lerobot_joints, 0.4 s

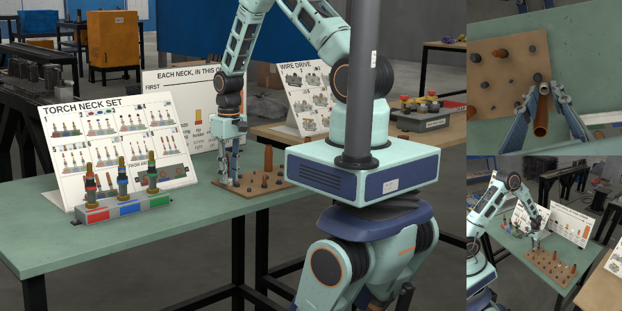R joints -3 46 -3 107 4 28 -8, 504 2 40, 0 0 -100, -10 100 0, 28. Torso joints 431. Base. Camera -822 1045 586, 75 -60 -28, -62 -78 0
{"j1.pos": -2.5, "j2.pos": 45.6, "j3.pos": -2.7, "j4.pos": 106.6, "j5.pos": 3.7, "j6.pos": 28.0, "j7.pos": -8.4, "grip.pos": 20, "t1.pos": 430.9, "forward.pos": 0.0, "left.pos": 0.0, "turn_left.pos": 0.0}

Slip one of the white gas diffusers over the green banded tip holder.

{"j1.pos": -2.5, "j2.pos": 45.9, "j3.pos": -2.7, "j4.pos": 106.5, "j5.pos": 3.7, "j6.pos": 27.8, "j7.pos": -8.3, "grip.pos": 0, "t1.pos": 430.9, "forward.pos": 0.0, "left.pos": 0.1, "turn_left.pos": 0.0}
